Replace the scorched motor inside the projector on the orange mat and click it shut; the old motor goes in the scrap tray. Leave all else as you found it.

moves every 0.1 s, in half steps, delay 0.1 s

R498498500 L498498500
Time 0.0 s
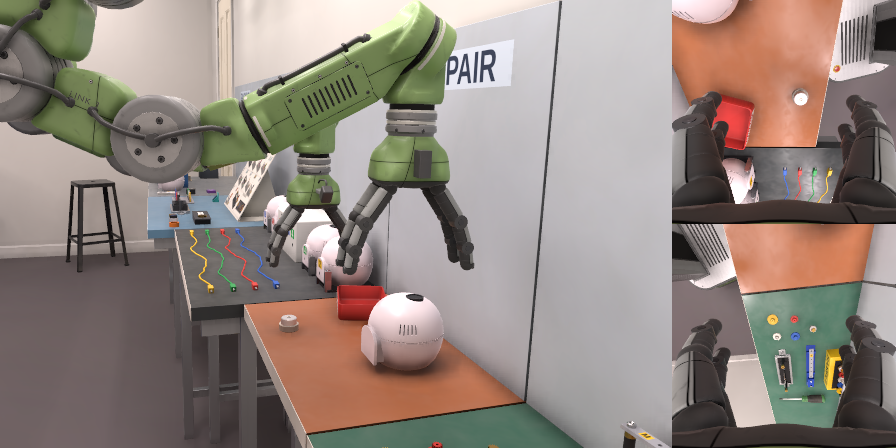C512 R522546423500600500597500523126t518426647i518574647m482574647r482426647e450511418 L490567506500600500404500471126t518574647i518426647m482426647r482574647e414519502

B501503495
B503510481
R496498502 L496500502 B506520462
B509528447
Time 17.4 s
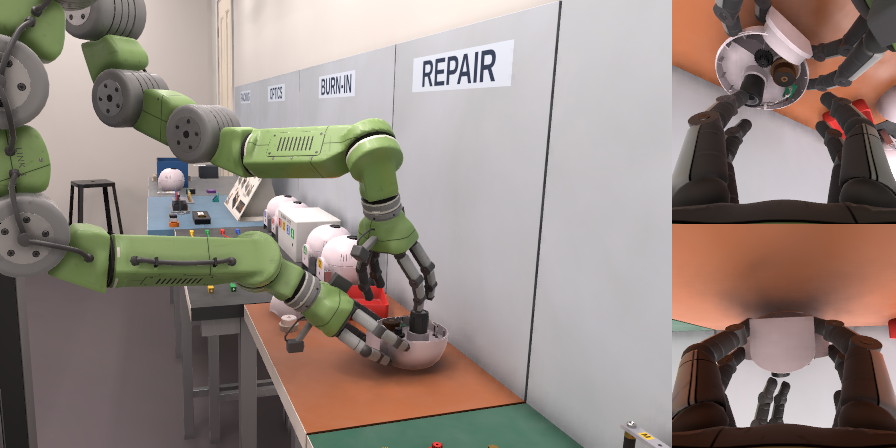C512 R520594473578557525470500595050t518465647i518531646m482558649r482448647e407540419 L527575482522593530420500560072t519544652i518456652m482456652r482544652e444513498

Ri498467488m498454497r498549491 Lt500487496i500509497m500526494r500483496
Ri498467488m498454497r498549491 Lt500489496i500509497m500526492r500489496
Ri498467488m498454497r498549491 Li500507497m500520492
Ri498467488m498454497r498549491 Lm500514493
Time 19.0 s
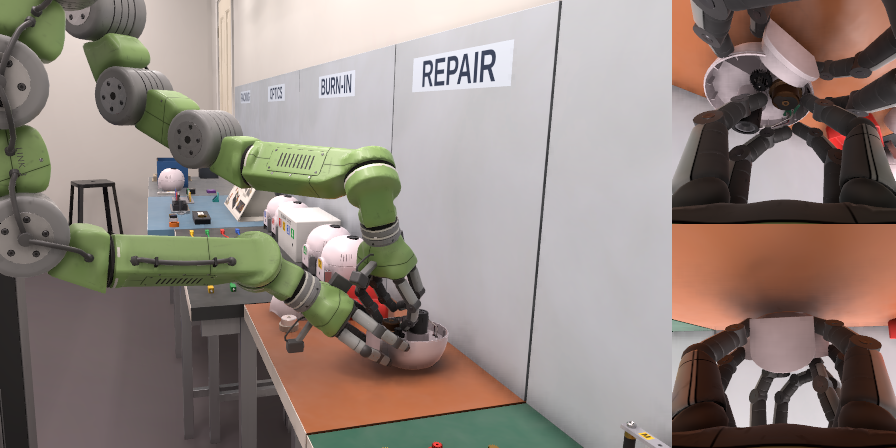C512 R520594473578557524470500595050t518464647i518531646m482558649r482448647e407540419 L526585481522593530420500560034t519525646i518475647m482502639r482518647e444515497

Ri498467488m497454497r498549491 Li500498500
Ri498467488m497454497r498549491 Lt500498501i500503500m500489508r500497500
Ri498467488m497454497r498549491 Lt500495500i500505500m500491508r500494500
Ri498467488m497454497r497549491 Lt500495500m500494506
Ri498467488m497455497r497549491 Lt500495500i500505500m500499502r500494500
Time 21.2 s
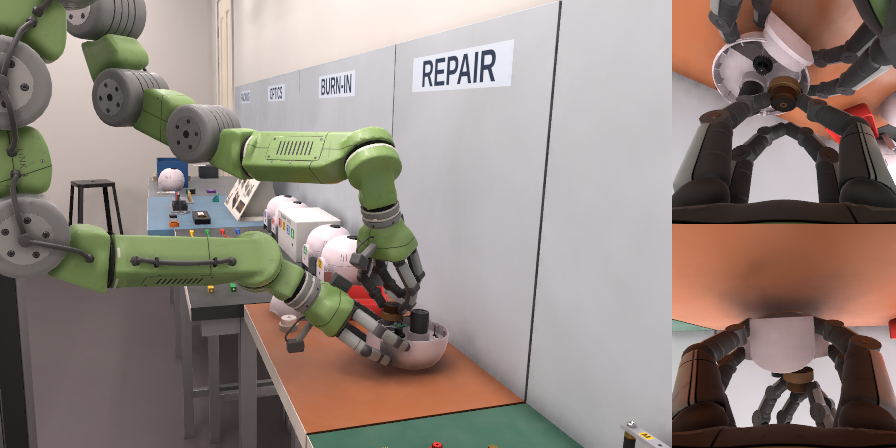C512 R520594473578557524470500596050t518464647i518531646m482558649r482448647e407540419 L526577482522593530420500560023t519519645i518480647m482498645r482507646e444513497

Ri497467488m497455497r497549491 L500472502
Ri497467488m497455497r497549491 L498490502
Ri497467488m497455497r497549491
Ri497467488m497455497r497549491
Ri497467488m497455497r497549491
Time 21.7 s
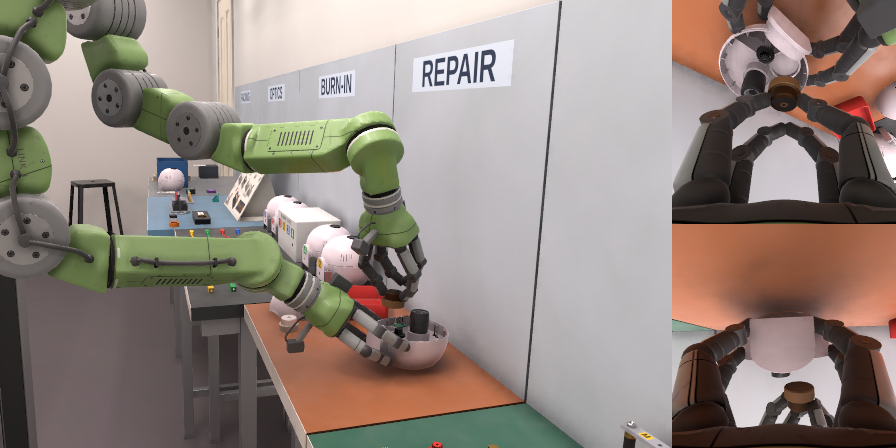C512 R520594473578557524470500596050t518464647i518531646m482558649r482448647e407540419 L527572482522593530420500560023t519519646i518480647m482497645r482507646e444512497

Ri497467488m497455497r497549491
Ri497467488m497455497r497549491 L495498516502502500500
Ri497467488m497455497r497549491 L490498543502506500500
Ri497467488m497454497r497549491 L484498573502510498500
Ri497467488m497454497r497549491 L479498599504516494500
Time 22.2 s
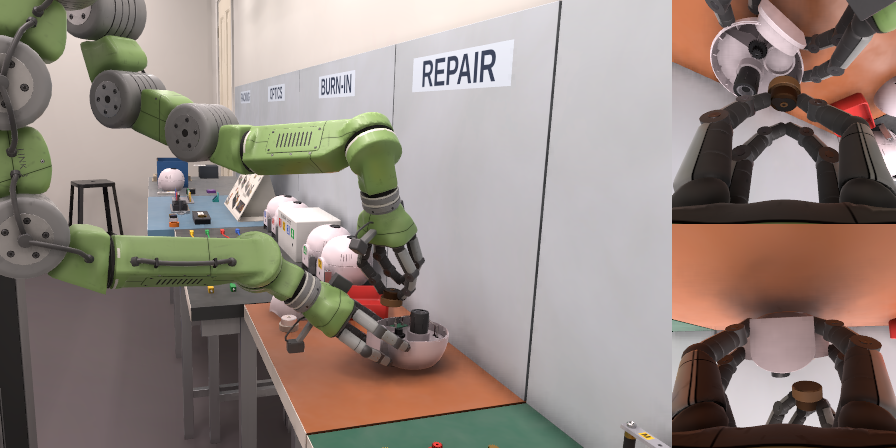C512 R520594473578557525470500595050t518464647i518531646m482558649r482448647e407540419 L526572486523593530421499562023t519519646i518480647m482497645r482507646e442513500

Ri497467488m497455497r497549491 L478500611506524492500t500477489i500534482m500530479r500469479
Ri497467488m496455497r497549491 L478500613507530490500t500473486i500540477m500535474r500463473
Ri497467488m496455497r497549491 L478500613509536487500t500469483i500545472m500539468r500459468
Ri497467488m496455497r497549491 L476500613509542487500t500465479i500549465m500543461r500455461
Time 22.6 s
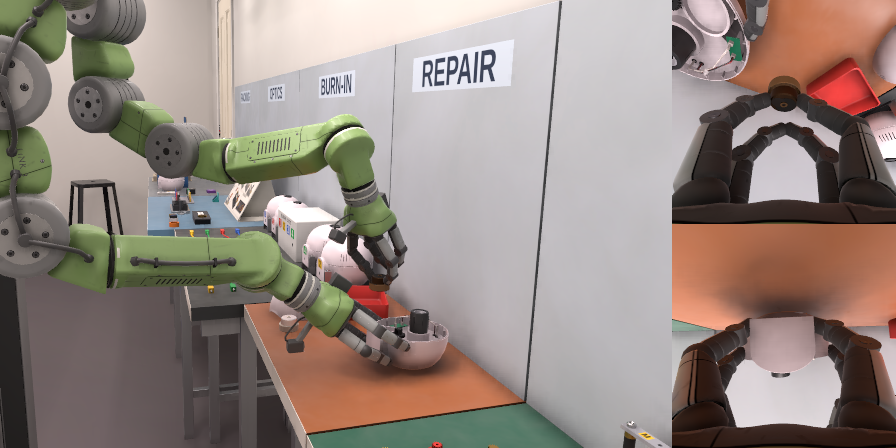C512 R520594473578557524470500596050t518464647i518531646m482558649r482448647e407540419 L522572508533590528433501574023t519519646i518480647m482498645r482507646e428522512

Ri497467488m496455497r497549491 L476506613509542487500t500462476i500553459m500546455r500452455
Ri497467488m496455497r497549491 L478516611509542485500
Ri497467488m496455497r497549491 L481540591509534487500
Ri497467488m496455497r497549491 L487566559508522492500t499460473i500556452m500548449r500450448
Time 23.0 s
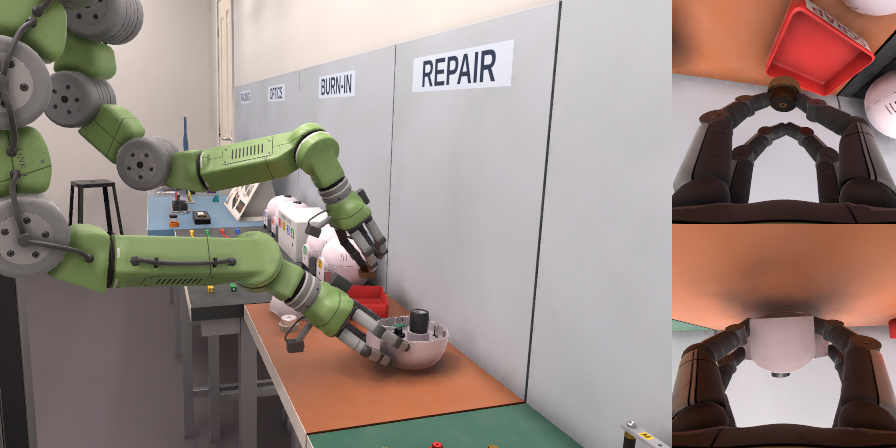C512 R520594473578557524470500596050t518464647i518531646m482558649r482448647e407540419 L518574532549585521459501591022t519518645i518480647m482498644r482507646e410529522

Ri497467488m496455497r497549491 L492576528504512496500
Ri497467488m496455497r497549491 L496568508
Ri497467488m496455497r497549491 L498550500t501461474
Ri497467488m496455497r497549491 L498534498
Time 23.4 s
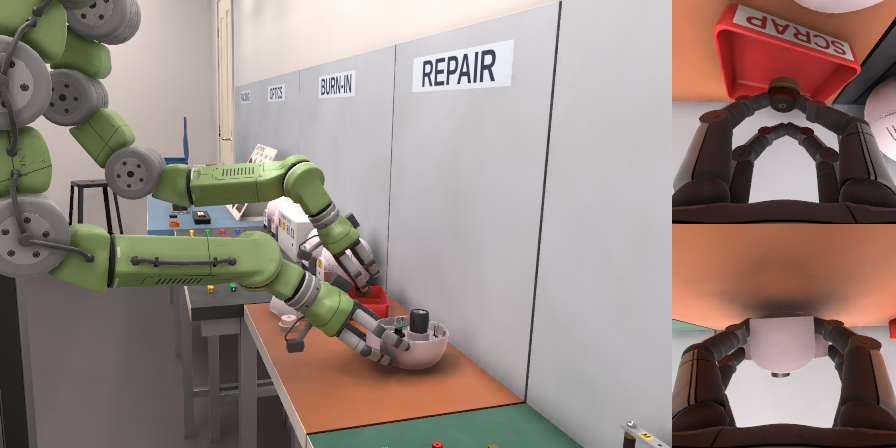C512 R520594473578557524471500596050t518464647i518531646m482558649r482448647e407540419 L516588541554582517470500595022t517517645i518479646m482499644r482507646e405533524

Ri497467488m496455497r497549491 L498520498t501463476i500555456m500546453r500451452
Ri497467488m496455497r497549491 L498508498t500468481i500550464m500542462r500455461
Ri497467488m496455497r497549491 Lt499473486i500544472m500536471r500461470
Ri497467488m496455497r497549491 Lt500479491i500537480m500530479r500467478
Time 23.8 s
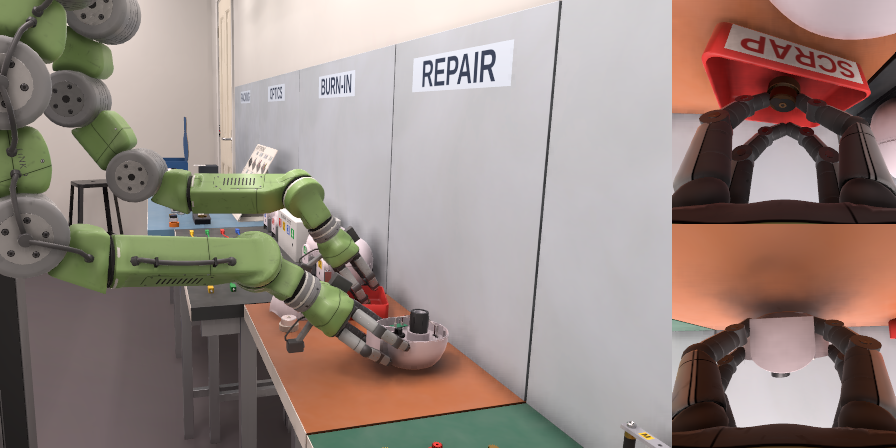C512 R520594473578557524470500596050t518464647i518531646m482558649r482448647e407540419 L516593540555582518470500595022t519517645i518480647m482499644r482507646e406534524

Ri497467488m496455497r496549491 Lt500482493i500533484m500526483r500471482
Ri497467488m496455497r496549491
Ri497467488m496455497r496549491
Ri497467488m496455497r496549491
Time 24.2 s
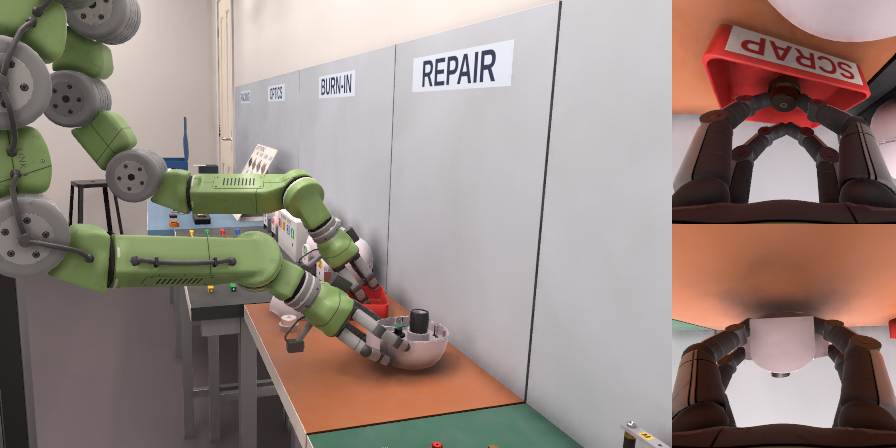C512 R520594473578557524470500596050t518464647i518531646m482558649r482448647e407540419 L516593540555582518470500595023t519519646i518480647m482498645r482507646e406534524

Ri497467488m496455497r496549491 L498498498t500479491i500532484
Ri497467488m496455497r496549491
Ri497467488m496455497r496549491
Ri497467488m496455497r496549491
Ri497467488m496455497r496549491 Lt500499499i500509497m500506497r500493497
Ri497467488m496455497r496549491 Lt500511500i500489500m500492502r500502500
Rt501518495i496467488m496455497r496549491 Lt500514499i500485499
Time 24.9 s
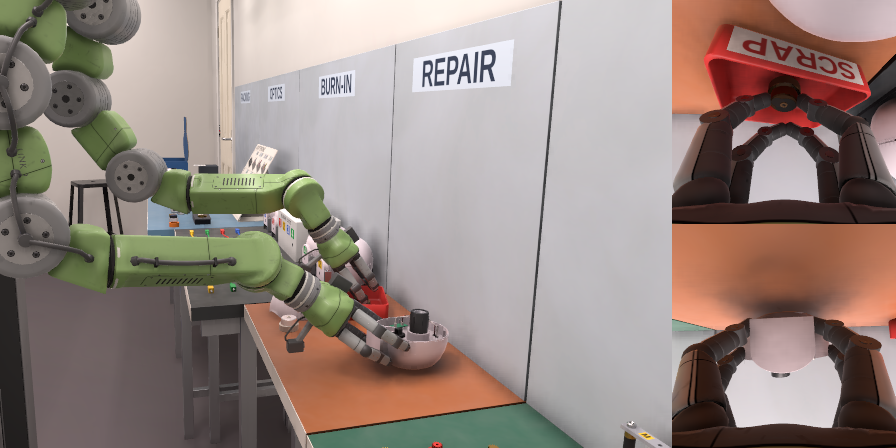C512 R520594473578557524470500596050t518464647i518531646m482558649r482448647e407540419 L516593540555582518469500595023t519519646i518480647m482498645r482508646e406534524

Ri496467488m496455497r496549491 Lt500513499i500483499
Ri496467488m496455497r496549491 Lt500502500i500495500
Ri496467488m496455497r496549491 Lt500495501i500504501
Ri496467488m496455497r496549491 Lt500493501i500508501
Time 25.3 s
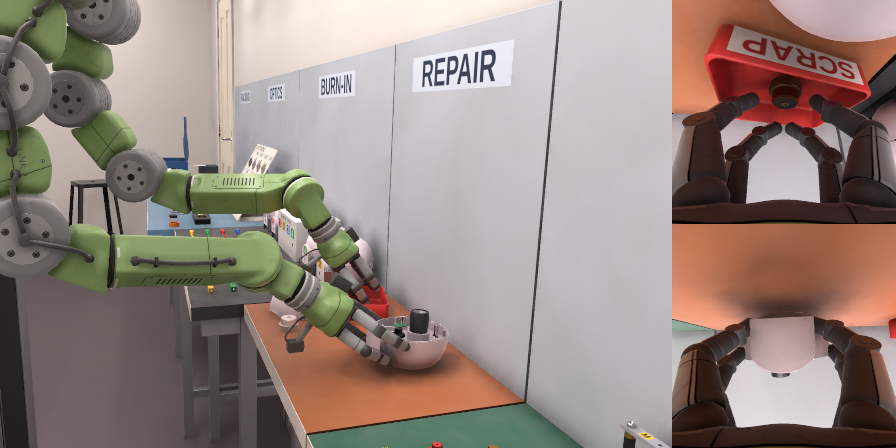C512 R520594473578557524470500596050t518465646i518531646m482558649r482448647e407540419 L516593540555582518470500595052t519533645i518466646m482490647r482509646e406534524

Ri496467488m496455497r496549491
Ri496467488m496455497r496549491 Lt500498501
Ri496467488m496455497r496550491
Ri496467488m496455497r496550491
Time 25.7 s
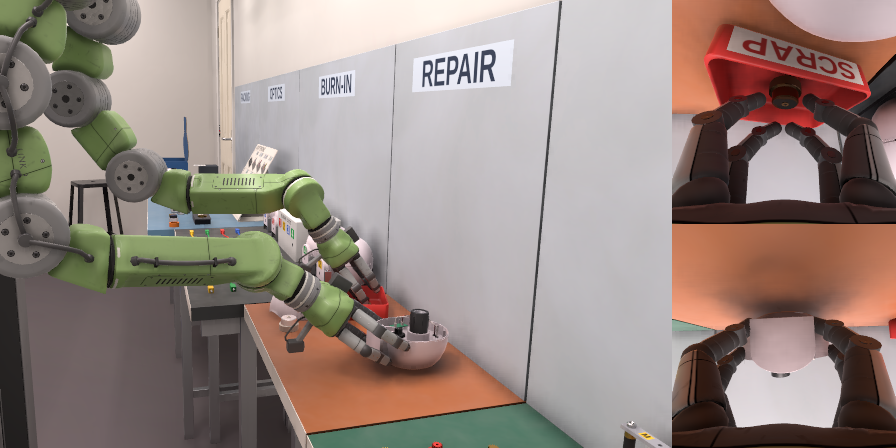C512 R520594473578557524470500596050t518465646i518531646m482558649r482448647e407540419 L516593540555582518470500595037t519526647i518473647m482490647r482509646e406534524

Ri496467488m496455497r496549491
Ri496467488m496455497r496549491
Ri496467488m496455497r496549491 L500494500e502494500
Ri496467488m496455497r496550491e502498502 L500474500e500488500
Ri496467488m496455497r496550491 L498454498500498500500
Ri496467488m496455497r496550491 L490444493500492500500
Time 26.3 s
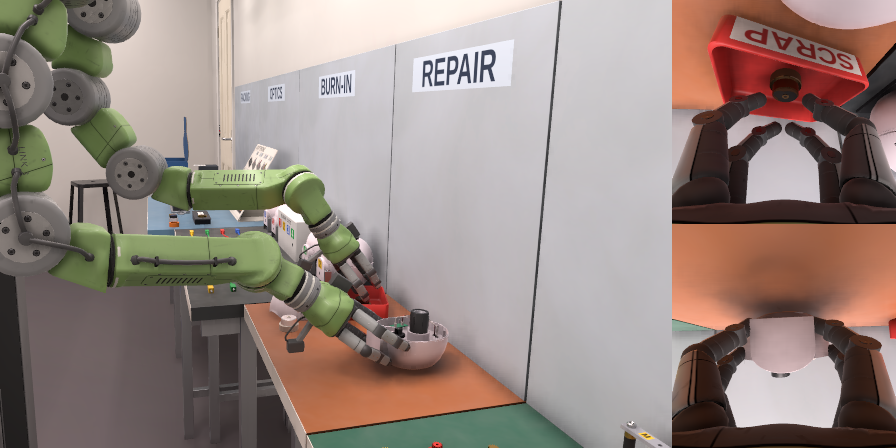C512 R520594473578557524470500596050t518465646i518531646m482558649r482448647e407540419 L517590540555582518469500595037t519526647i518474647m482490647r482509646e406532524

Ri496467488m496455497r496550491 L481442485498484502500
Ri496467488m496455497r496550491 L467462476496472504500
Ri496467488m496455497r496550491 L456482468494462504500
Ri496467488m496455497r496549491 L450496465494456504500
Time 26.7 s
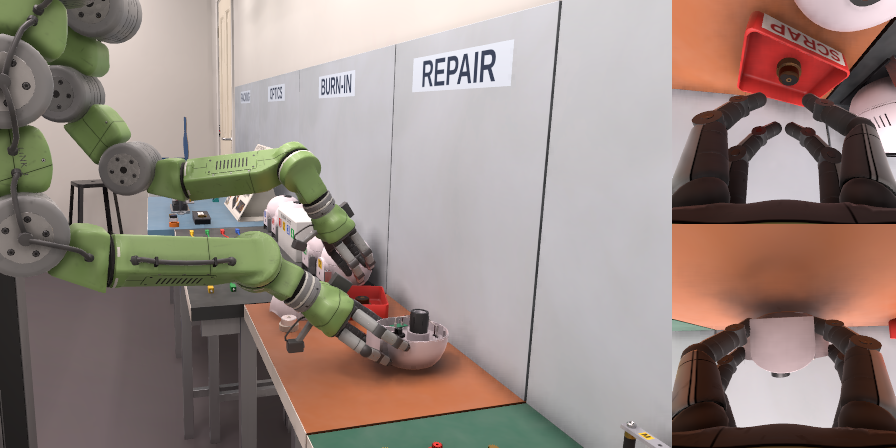C512 R520594473578557524471500596050t518465646i518531646m482558649r482448647e407540419 L511580536550583524455501589037t519526647i518474647m482490647r482509646e403531523

Ri496467488m496455497r496549491 L450498463494456504500
Ri496467488m496455497r496550491 L450498463494456506500
Ri496467488m496455497r496550491 L452500465494456506500
Ri496467488m496455497r496550491 L452500465494456506500
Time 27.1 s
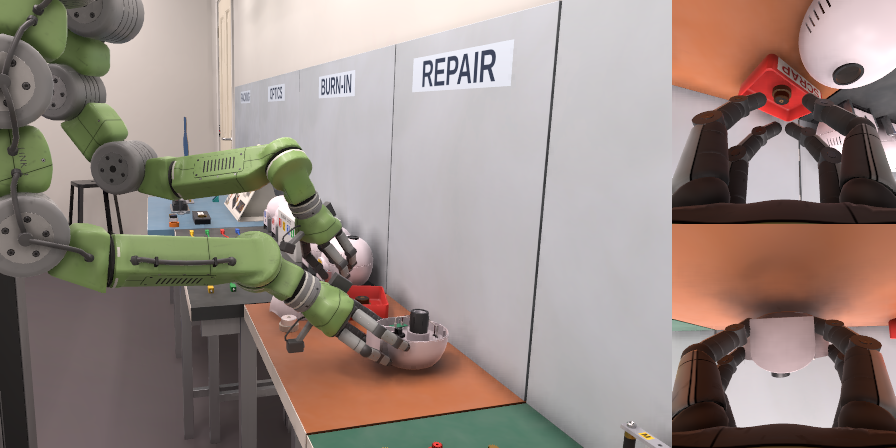C512 R520594473578557524471500596050t518465646i518531646m482558649r482448647e407540419 L500580529537586535429503570037t519526647i518474647m482490647r482509646e401530521

Ri496467488m496455497r496550491 L452500465494456506500
Ri496467488m496455497r496550491 L450500465494456506500
Ri496467488m496455497r496550491 L450504465494454506500
Ri496467488m496455497r496550491 L452506465494456504500
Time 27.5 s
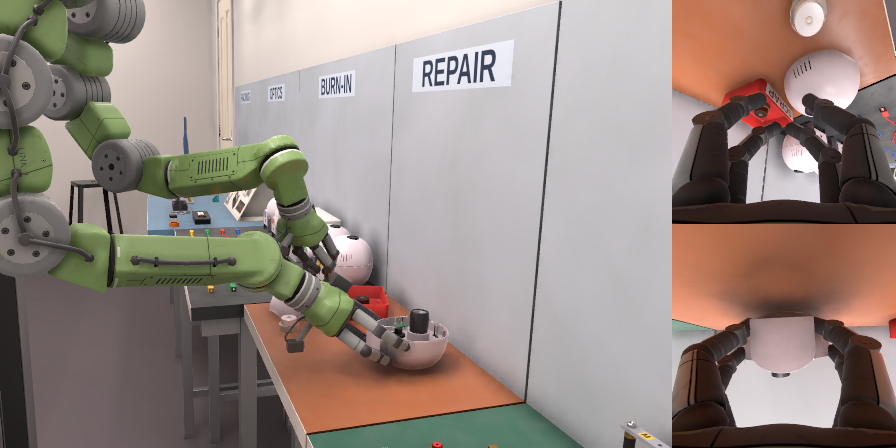C512 R520594473578557524470500596050t518465646i518531646m482558649r482448647e407540419 L490580522522589541410502543037t519526647i518474647m482490647r482509646e403529520

Ri496467488m496455497r496550491 L454508466494458504500
Ri496467488m496455497r496550491 L462514472494464504500
Ri496467488m496455497r496550491 L471520480496474504500
Ri496467488m496455497r496549491 L483516491498486504500
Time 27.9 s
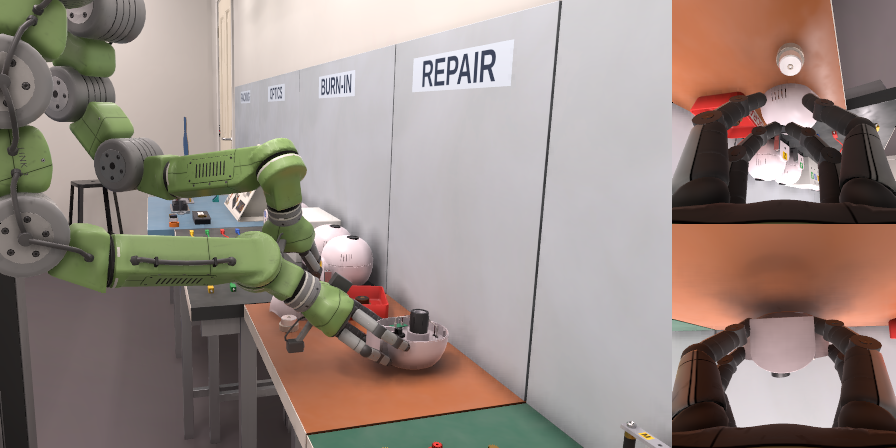C512 R520594473578557524470500596050t518465646i518531646m482558649r482448647e407540419 L481583515508591542401501516037t519526647i518474647m482490647r482509646e404528518

Ri496467488m496455497r496550491
Ri496467488m496455497r496550491 L498500500
Ri496467487m495455497r496550491
Ri496467487m495455497r496550491 L498504500
Ri496467488m495455497r496550491 L498524500
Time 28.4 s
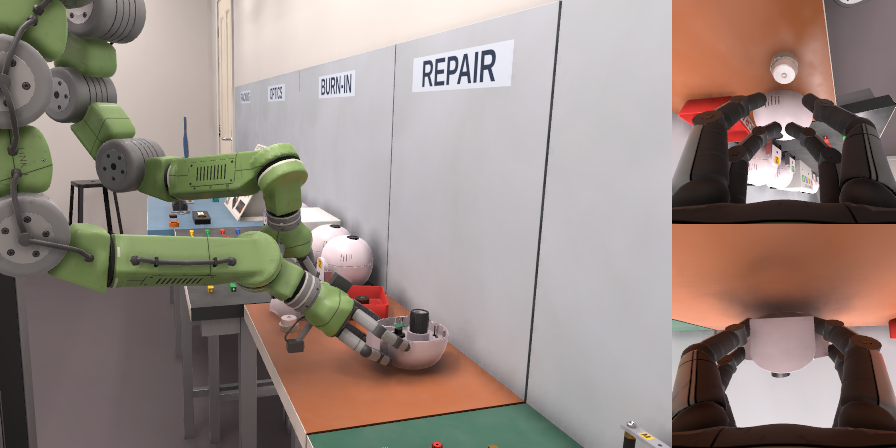C512 R520594473578557524470500596050t518465646i518531646m482558649r482448647e407540419 L479584514505591542401500512037t519526647i518474647m482490647r482509646e405529518

Ri496467488m495455497r496550491 L498546498498500498500e496510502
Ri496467488m495455497r496550491 L498552498e496512502
Ri496467487m495455497r496550491 L500544500e500510500
Ri496467487m495455497r496550491 L498526500
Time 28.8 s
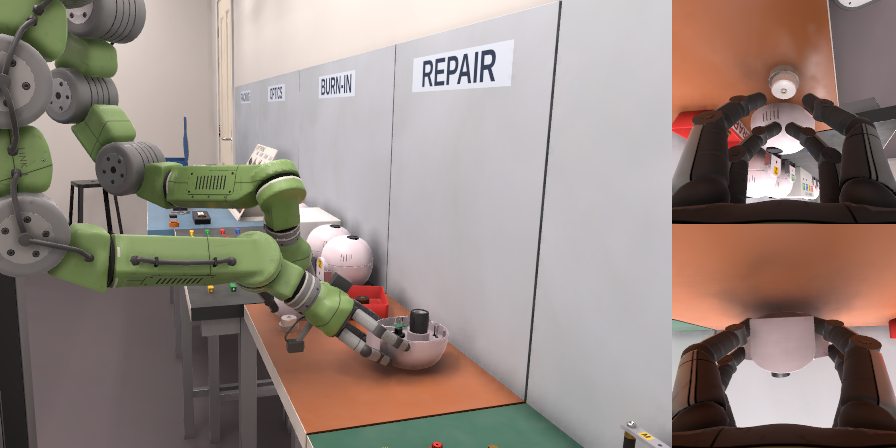C512 R520594473578557524470500596050t518465646i518531646m482558649r482448647e407540419 L479592514505591541401500512037t519526647i518474647m482490647r482509646e405531518

Ri496467487m495455497r496550491
Ri496467488m495455497r496550491
Ri496467488m495455497r496550491
Ri496467487m495455497r496550491 Lt500496500i500503500m500503500r500498500
Ri496466487m495455497r496550491 Lt500494500i500505500m500506500r500496500
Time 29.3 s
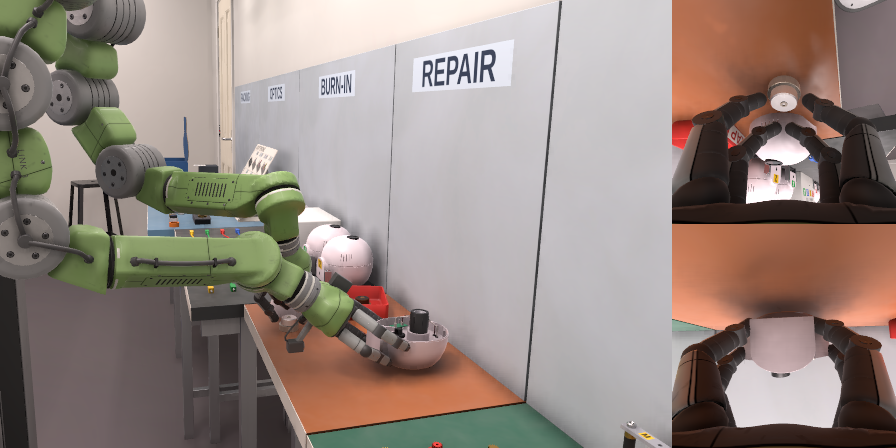C512 R520594473578557524470500596050t518465646i518531646m482558649r482448647e407540419 L479596514505591541401500512037t519526647i518474647m482490647r482509646e405531518

Ri496467487m495455497r496550491 Lt500494500i500505500r500496500
Ri496467487m495455497r496550491 Lt500494500i500505500r500496500
Ri496467487m495455497r496550491 Lt500499500i500501500r500499500
Ri496467487m495455497r496550491 Lt500482492i500525489m500525485r500476486
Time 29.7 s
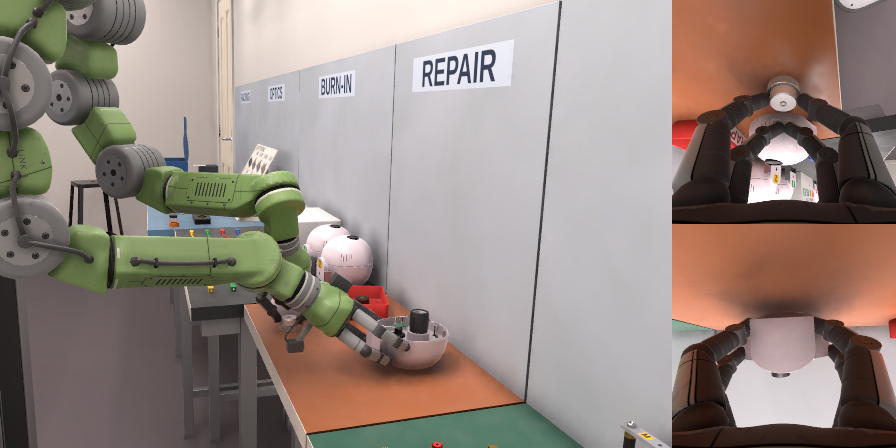C512 R520594473578557524470500596050t518465646i518531646m482558649r482448647e407540419 L479596514505591541401500512027t519520647i518477647m482494648r482507647e405531518

Ri496467487m495455497r496550491 Lt500467481i500546471m500544463r500457465
Ri496467487m495455497r496550491 Lt500457469i500556453m500552443r500449445
Ri496467487m495455497r496550491 Lt500459471i500556454m500551445r500450447
Ri496467487m495455497r496550491 Lt500460473r500450448
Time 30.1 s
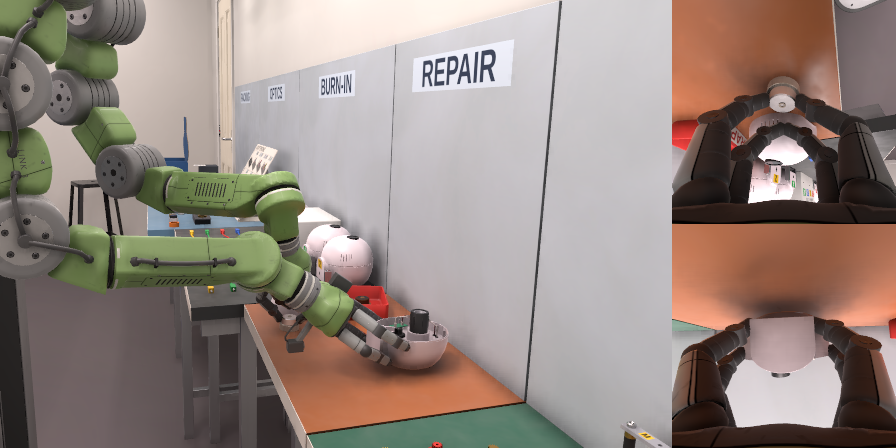C512 R520594473578557524470500596050t518465646i518531646m482558649r482448647e407540419 L479596514505591541401500512022t519516645i518479646m482496646r482505645e405531518

Ri496467487m495455497r496550491 Lt500462474r500450449
Ri496467487m495455497r496550491 Li500557453
Ri496467487m495455497r496550491
Ri496466487m495455497r496550491
Ri496466487m495455497r496550491 L500494500
Ri496467487m495455497r496550491 L500474500
Ri496467487m495455497r496550491 L500450500500502500500
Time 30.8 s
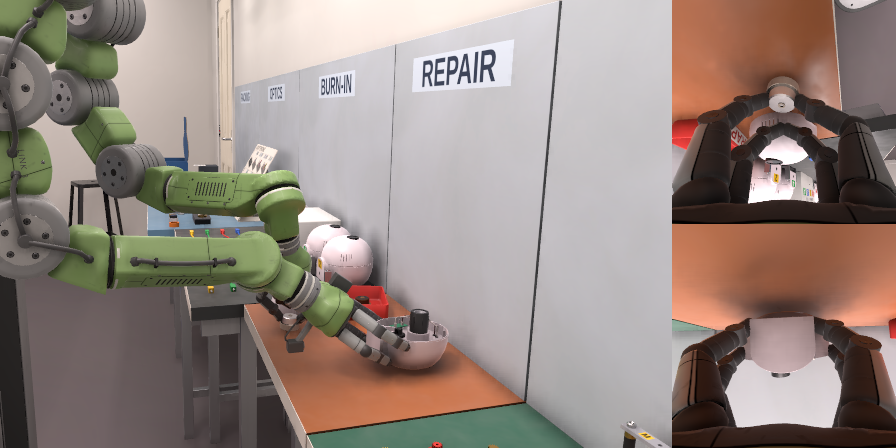C512 R520594473578557524470500596050t518465646i518531646m482558649r482448647e407540419 L479595514505591541401500512021t519516645i518478646m482496646r482505645e405531518

Ri496467487m495455497r496550491 L504424496
Ri496466487m495455497r496550491 L513408489500504500500
Ri496466487m495455497r496550491 L531408476500510500500
Ri496467487m495455497r496550491 L548422465500516502500
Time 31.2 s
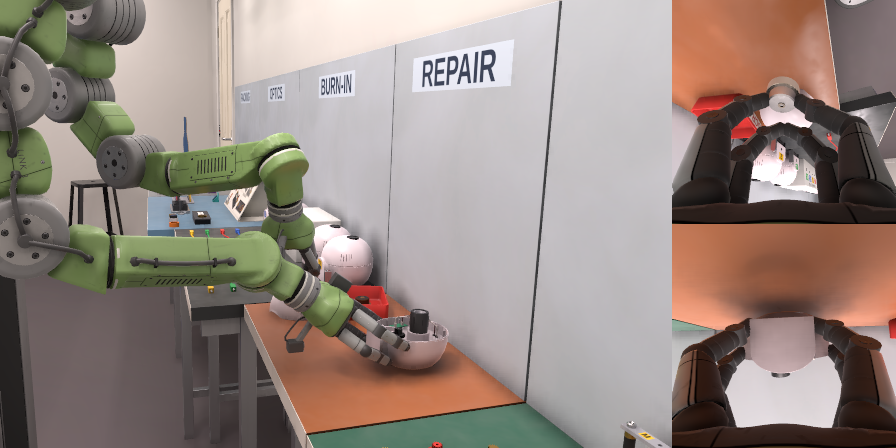C512 R520594473578557524470500596050t518465646i518531646m482558649r482448647e407540419 L482578512507591540401501515021t519516645i518478646m482496646r482505645e406527517

Ri496467487m495455497r496550491 L566442454500522502500
Ri496466487m495455497r496550491 L575464448498524502500
Ri496466487m495455497r496550491 L581482444498526500500
Ri496466487m495455497r496550491 L583492441498528500500
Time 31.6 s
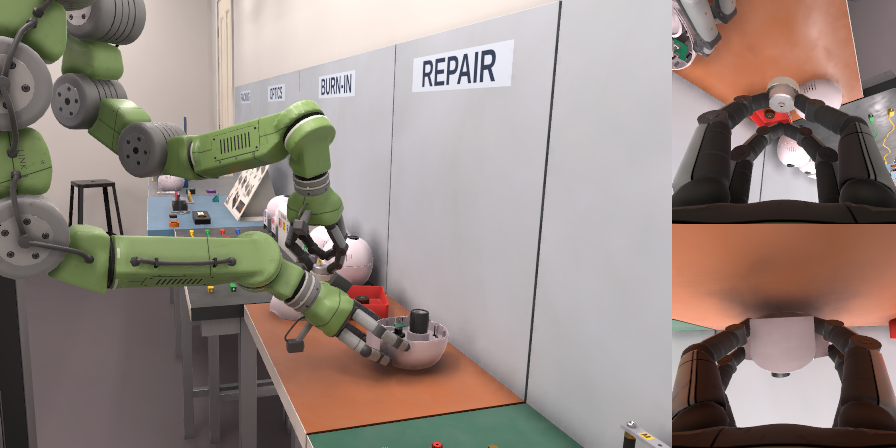C512 R520594473578557524471500596050t518465646i518531646m482558649r482448647e407540419 L497567502512592538405499531021t519516645i518478646m482496646r482505645e418521511

Ri496467487m495455497r496550491 L583498439498528500500e564476465
Ri496466487m495455497r496550491 L583502441496528498500
Rt501517496i496466487m495455497r496550491 L581510442496528498500
Ri496466487m495455497r496550491 L575520446496526498500
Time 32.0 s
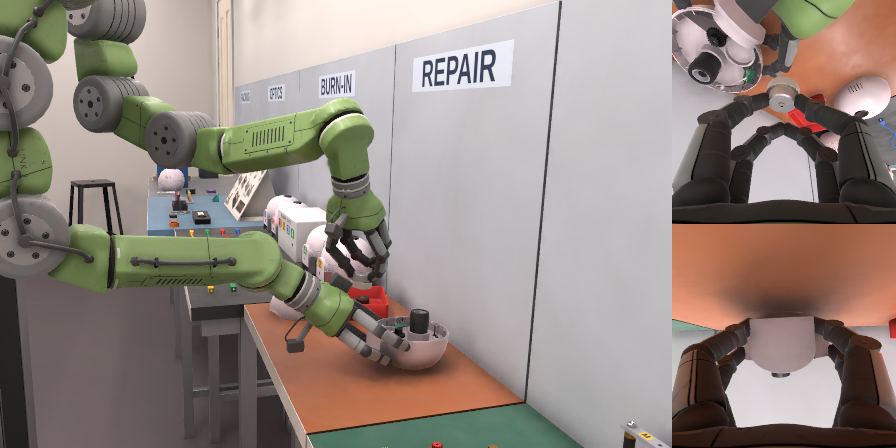C512 R520594473578557524470500596050t518465646i518531646m482558649r482448647e407540419 L515568490518592534413499549021t519516645i518478646m482496646r482505645e433516503

Ri496466487m495455497r496550491 L556532459496520498500
Ri496467487m495455497r496550491 L533538474496514498500
Ri496466487m495455497r496550491 L513526489
Ri496466487m495455497r496550491
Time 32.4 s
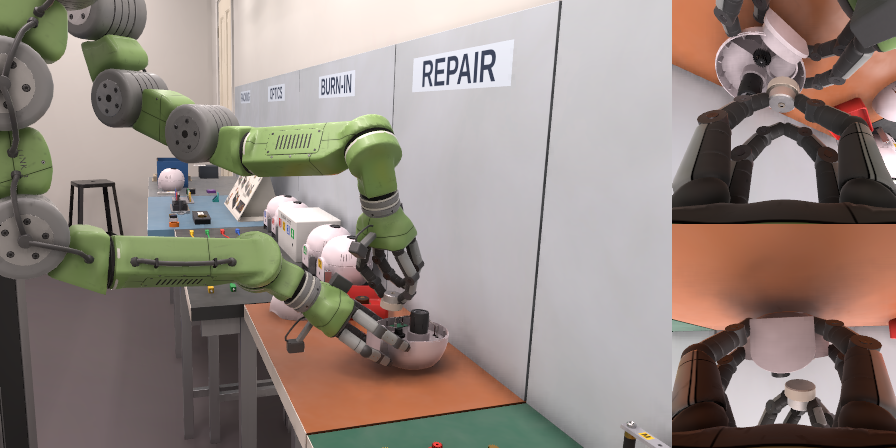C512 R520594473578557525470500595050t518464646i518531646m482558649r482448647e407540419 L526574482522593530420499560021t519516645i518478646m482496646r482505645e443513497

Ri496466487m495455497r496550491
Ri496466487m495455497r496550491
Ri496467487m495455497r496550491
Ri496466487m495455497r496550491
Ri496466487m495455497r496550491 L498500502t500462475i500557452
Ri496466487m495455497r496550491
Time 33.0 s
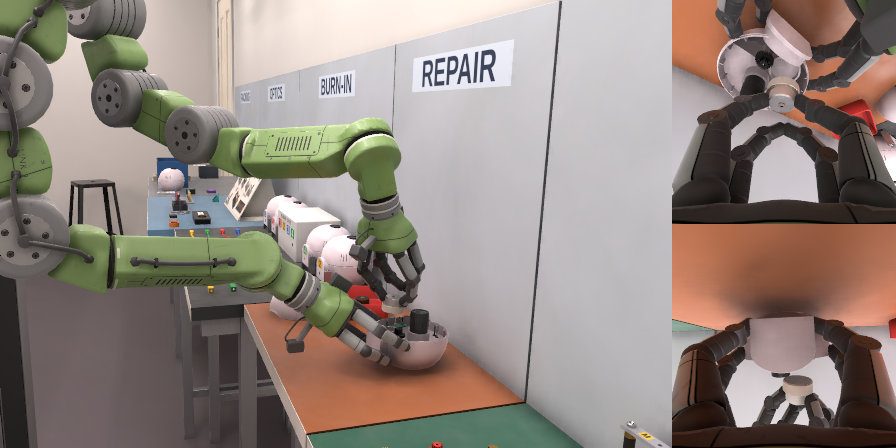C512 R520594473578557524470500596050t518464646i518531646m482558649r482448647e407540419 L526575482523593530420500560021t519516645i518478646m482496646r482505645e443513498

Ri496466487m495455497r496550491 L498500502
Ri496466487m495455497r496550491
Ri496466487m495455497r496550491
Ri496466487m495455497r496550491
Ri496466487m495455497r496550491 L496504502500500498500
Ri496466487m495455497r496550491 L494512504496500494500
Ri496466487m495455497r496550491 L494520504493500490500
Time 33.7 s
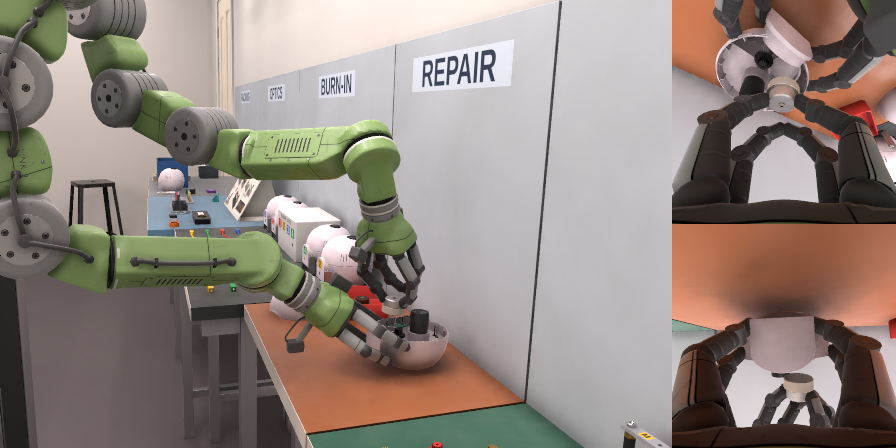C512 R520594473578557525470500596050t518464646i518531646m482558649r482448647e407540419 L526576482524593529420501560021t519516645i518479646m482496646r482505645e443514498

Ri496466487m495455497r496550491 L494522504494500492500
Ri496466487m495455497r496550491 L494522502496500494500
Ri496466487m495455497r496550491 L494520500
Ri496466487m495455497r496550491 L494518498
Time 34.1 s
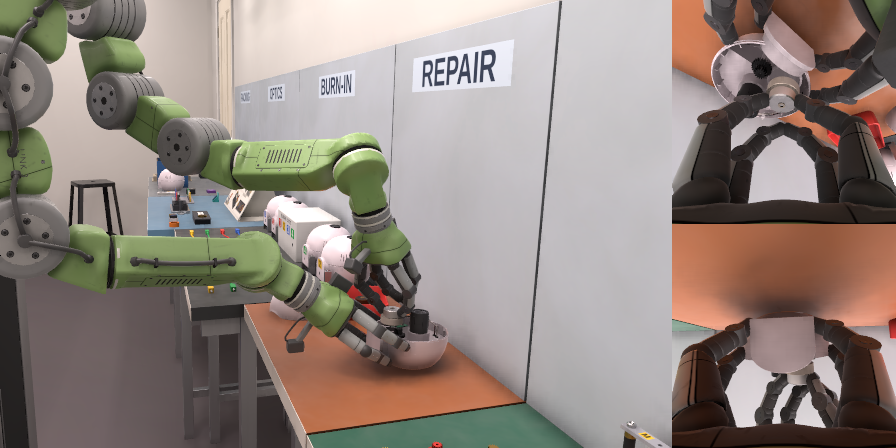C512 R520594473578557524470500596050t518464646i518531646m482558649r482448647e407540419 L526581482528592526420508560021t519516645i518479646m482496646r482505645e439518500

Ri496466487m495455497r496550491 L498514498
Ri496466487m495455497r496550491 L498510500
Ri496466487m495455497r496550491 L498506502
Ri496466487m495455497r496550491 L496504500
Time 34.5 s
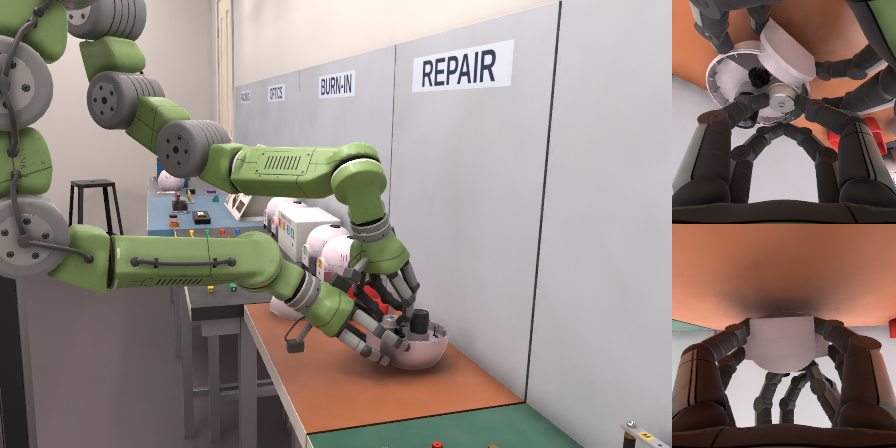C512 R520594473578557524470500596050t518464646i518531646m482558649r482448647e407540419 L525584482528592526420508560021t519516645i518478646m482496646r482505645e439519500

Ri496466487m495455497r496550491 Lt500463476i500557451
Ri496466487m495456497r496550491 L496506498
Ri496466487m495455497r496550491 L496510500
Ri496466487m495456497r496550491 L496516502
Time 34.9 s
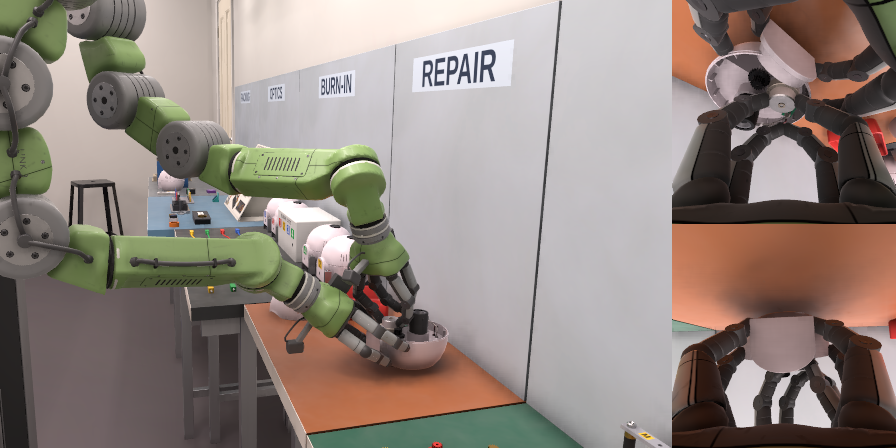C512 R520594473578557524470500596050t518464646i518531646m482558649r482448647e407540419 L525584482529592526420508560021t518516645i518479646m482496646r482505645e438520500

Ri496466487m495456497r496550491 L496524500
Ri496466487m495456497r496550491 L494532500
Ri496467487m495456497r496550491 L494538500
Ri496467487m495456497r496550491 L492540502t500460473i500556455
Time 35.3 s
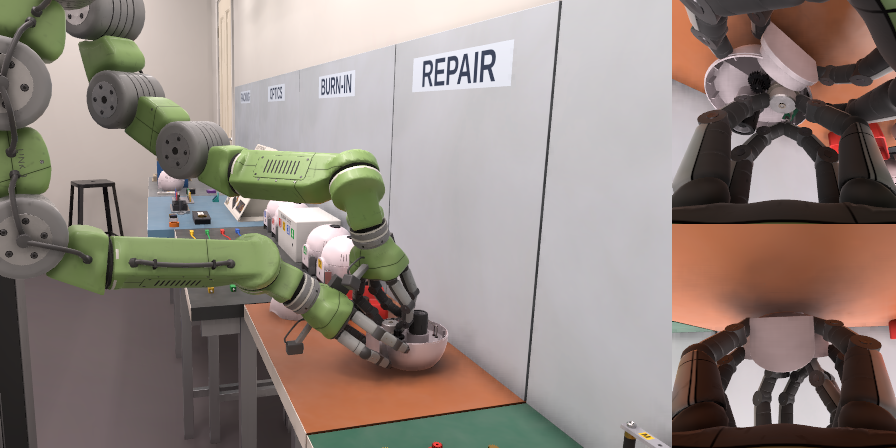C512 R520595473579557525471499596051t519464646i518531646m482558649r482447647e407540419 L525586481529592525421509560022t518517644i518479646m482496646r482505645e439520500

Ri496467487m495457497r496551491 L492542502
Ri496467487m495457497r496551490 L494532504
Ri496467487m495457497r496551490 L494514506
Ri496467487m495457497r496551490 L496502508
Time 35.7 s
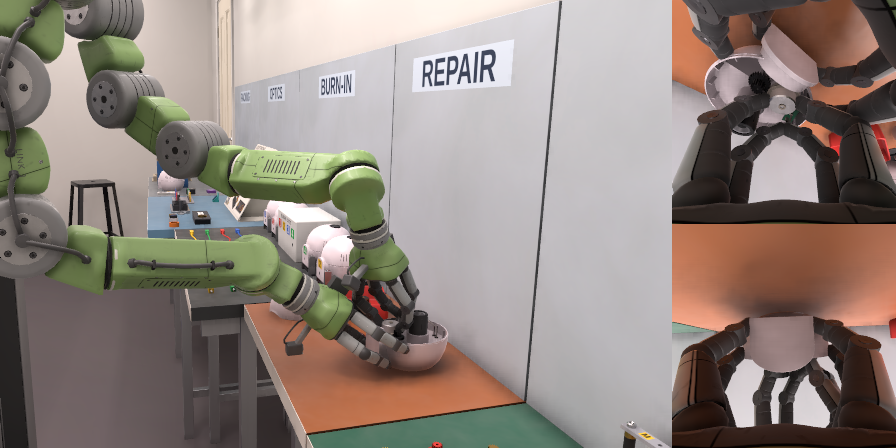C512 R520595473579556525471499596051t519464646i518530646m482558649r482447647e407540419 L525586481529593524421509560022t517517644i518479646m482496646r482505645e439520500

Ri496467487m495456497r496551491 L496494506
Ri496467487m495456497r496551491 L496492506
Ri496467487m495456497r496551491
Ri496467487m495456497r496550491
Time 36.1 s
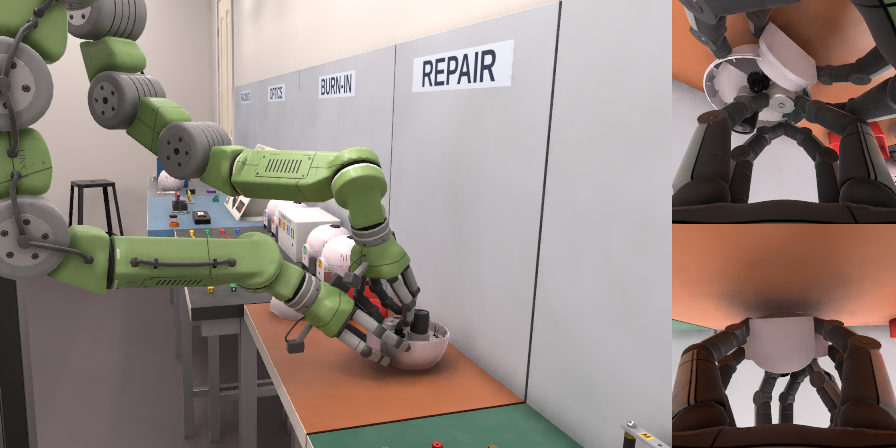C512 R520594473579557525470500595050t519464646i518530646m482558649r482448647e406540419 L526585482528592525420508560021t518516644i518478646m482496646r482505645e439520500

Ri496467487m495456497r496550491
Ri496467487m495456497r496550491
Ri496467488m495456497r496550491 Lt500495497i500525489m500524483r500478487
Ri496467488m495456497r496550491 Lt500512500i500488500m500503496r500508502
Ri496467487m495456497r496550491 Lt500516499i500484499
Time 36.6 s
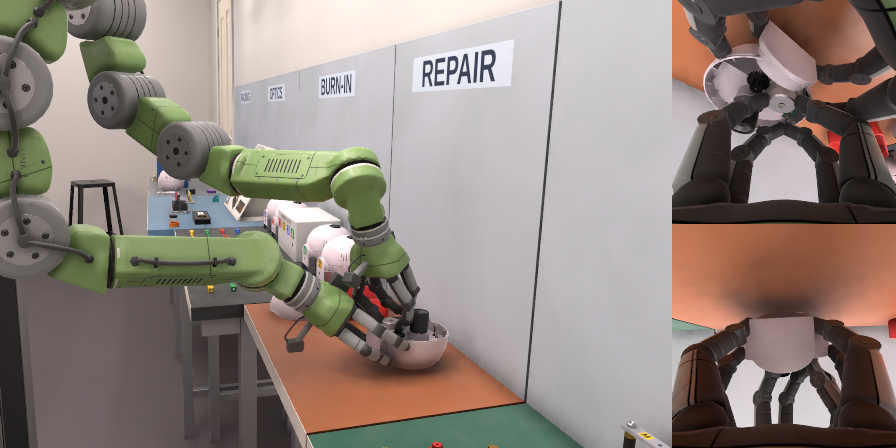C512 R520594473578557524470500595050t519464646i518531646m482558649r482448647e407540419 L525585482529592526420508560023t518518644i518479646m482496646r482506645e439520500

Ri496467487m495456497r496550491 Lt500515499
Ri496467487m495456497r496550491 Lt500510501i500494500
Ri496467487m495456497r496550491 Lt500502503i500504502
Ri496467487m495456497r496550491 Lt500499502i500512503
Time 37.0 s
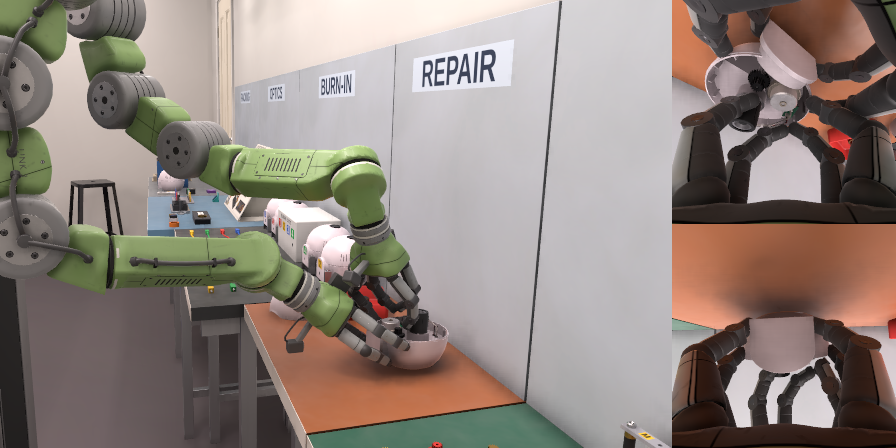C512 R520594473579557524470500595050t519464646i518530646m482558649r482448647e406540419 L525585482529592526421508560047t518530643i518467645m482499642r482513647e439520500

Ri496467487m495456497r496550491 Li500511502
Ri496467487m495456497r496550491
Ri496467487m495456497r496550491 Lt500501501
Ri496467487m495456497r496550491
Ri496467487m495456497r496550491
Ri496467487m495456497r496550491 Lt500502501
